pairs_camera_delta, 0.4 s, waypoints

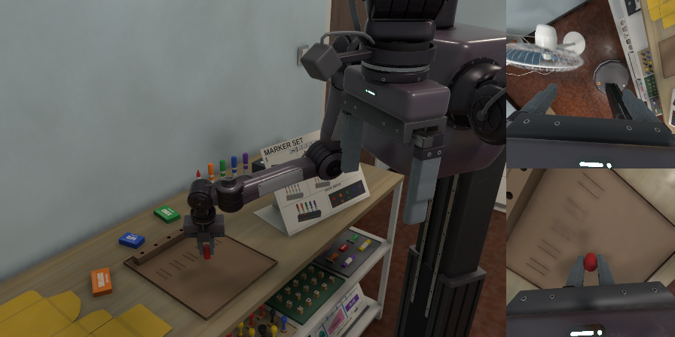R -134 237 1275, 0 80 60, 100 -2 2, 19. L 139 17 483, 1 90 45, -34 -42 84, 110. Base. Camera 1647, -1 -90 -44

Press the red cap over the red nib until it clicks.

R: position x=-33 y=-106 z=+88 rotation rx=-0.1 ry=+11.3 rz=+5.6 grip=-19 | L: position x=-1 y=-1 z=+1 rotation rx=-0.1 ry=+0.0 rz=+0.0 | base forward=+0 left=+0 turn_left=+0.0
